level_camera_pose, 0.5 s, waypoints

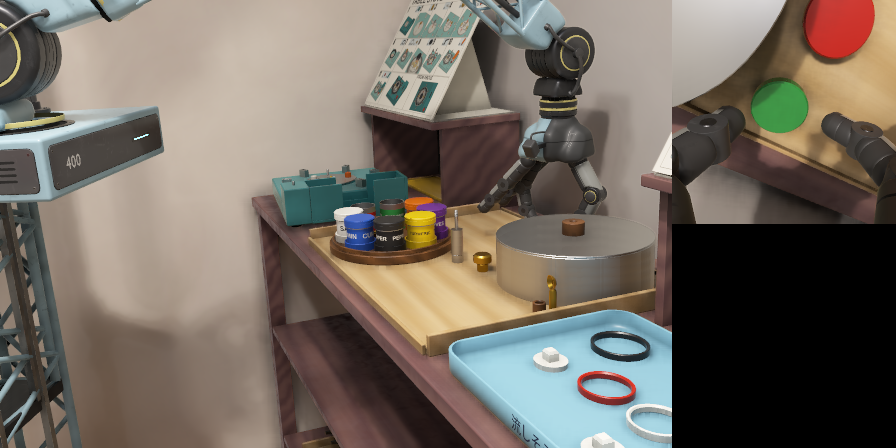R 351 344 1208, -1 100 1, -70 -1 72, 61, tips 0 -43 176, 30 125 157, 0 41 178, -30 125 157. Camera 402, -2 26 97, 100 7 0
R588586552499600501430499572061t500500500i500500500m500500500r500500500

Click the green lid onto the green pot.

R588587552500600500429500570061i500499501
